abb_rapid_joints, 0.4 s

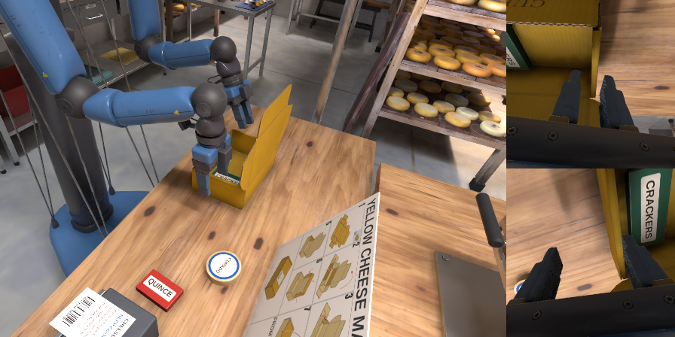R joints -8 14 95 3 -104 15, 527 -144 103, 7 6 -100, 11 99 7, 74. L joints -13 -2 115 -2 -85 -1, 502 127 123, 45 -7 -89, 22 98 3, 26. Torso joints 736. Base. Camera 770 -690 643, -20 75 -63, 93 36 13
T_ROB_R: MoveAbsJ [-7.8,13.8,95.3,2.8,-104.5,14.8], vmax, fine, tool0;
T_ROB_R: g_MoveTo 73.5;
T_ROB_L: MoveAbsJ [-12.6,-2.5,114.6,-1.6,-84.9,-0.5], vmax, fine, tool0;
T_ROB_L: g_MoveTo 25.7;
Set_torso [735.9];
Set_base [0.0,0.0,0.0];

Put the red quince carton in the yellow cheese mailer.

T_ROB_R: MoveAbsJ [5.2,15.0,90.8,3.2,-105.1,4.7], vmax, fine, tool0;
T_ROB_L: MoveAbsJ [-12.7,-2.5,114.6,-1.7,-84.9,-0.5], vmax, fine, tool0;
